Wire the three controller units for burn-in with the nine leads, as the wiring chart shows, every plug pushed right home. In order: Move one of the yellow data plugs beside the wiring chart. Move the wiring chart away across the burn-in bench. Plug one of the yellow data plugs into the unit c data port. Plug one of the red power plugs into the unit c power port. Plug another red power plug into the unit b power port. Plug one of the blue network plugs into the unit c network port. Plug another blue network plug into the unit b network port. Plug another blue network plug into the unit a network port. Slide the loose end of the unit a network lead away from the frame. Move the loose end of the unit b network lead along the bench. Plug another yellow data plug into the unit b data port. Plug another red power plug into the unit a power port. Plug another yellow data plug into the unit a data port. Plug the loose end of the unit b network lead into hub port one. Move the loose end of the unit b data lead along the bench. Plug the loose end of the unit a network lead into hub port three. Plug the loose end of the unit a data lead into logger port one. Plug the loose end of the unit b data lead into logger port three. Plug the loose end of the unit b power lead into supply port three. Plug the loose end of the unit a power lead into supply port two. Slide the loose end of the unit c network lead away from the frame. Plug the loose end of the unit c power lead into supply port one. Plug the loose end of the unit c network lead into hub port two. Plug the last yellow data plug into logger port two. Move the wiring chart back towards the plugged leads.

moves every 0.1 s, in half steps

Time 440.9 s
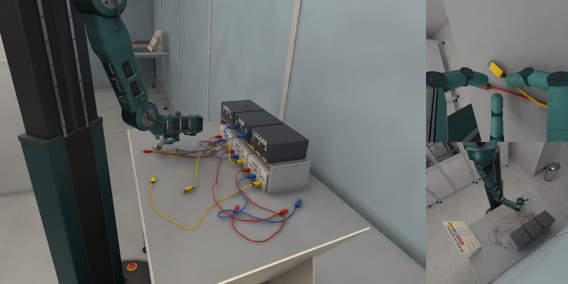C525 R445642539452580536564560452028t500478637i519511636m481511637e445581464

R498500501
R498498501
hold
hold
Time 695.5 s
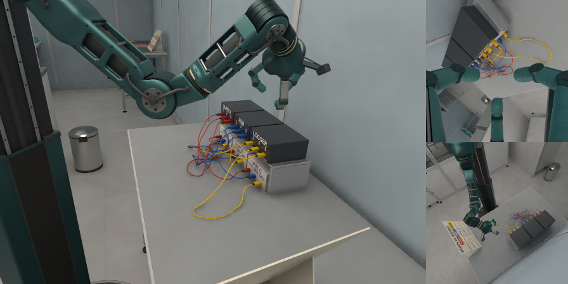C525 R538553434504587549416529454053t500465641i530517640m470517640e471548405

B473500500
B489500499
B499500493
B502500482
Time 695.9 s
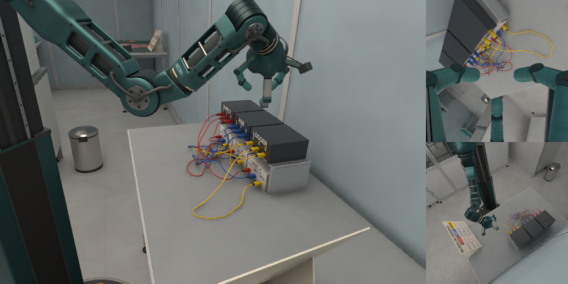C525 R533554435504587549416529455053t500465641i530517640m470517640e464548407

B501500470
R495496498 B500500459
B499500449
R496498497 B499500440
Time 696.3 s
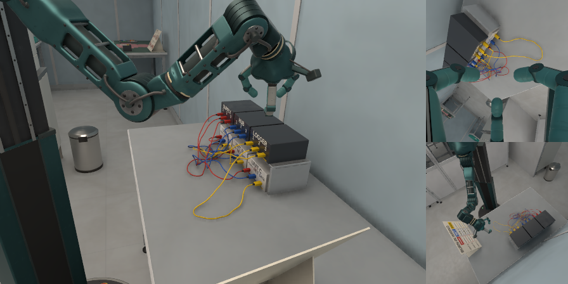C525 R534554418509587548411529464053t500465641i530517640m470517640e462548398

R501500497500502500500 B500500433
B501500427
R503502498 B500500422
B500500419
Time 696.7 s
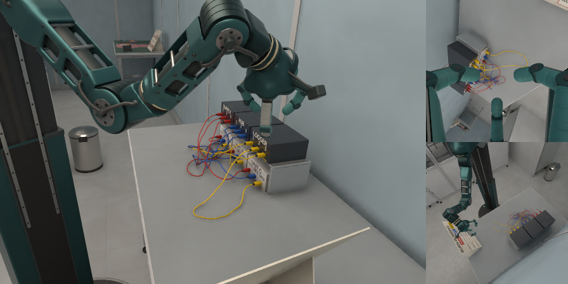C525 R530554386519587545405528484053t500465641i530517640m470517640e455548382

R496498498 B500500417
B500500417
B500500419
B500500423
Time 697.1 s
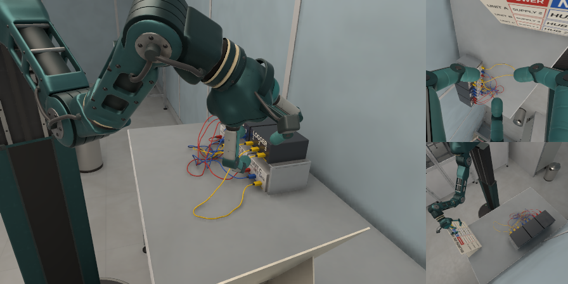C525 R516554352529587539404529507053t500465641i530517640m470517640e443548366

B500500429
R502500501 B500500436
R501500503 B500500444
B500500453
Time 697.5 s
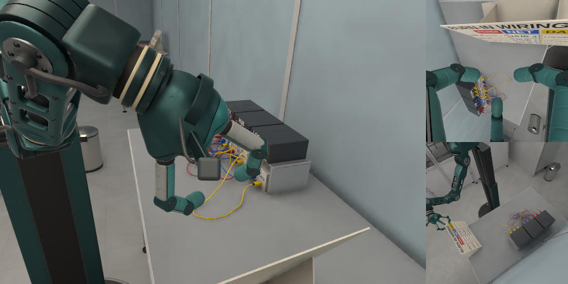C525 R500554328536587533407529525053t500465641i530517640m470517640e431548355

R501500503 B500500463
B500500475
B500500486
R503500503 B504500500
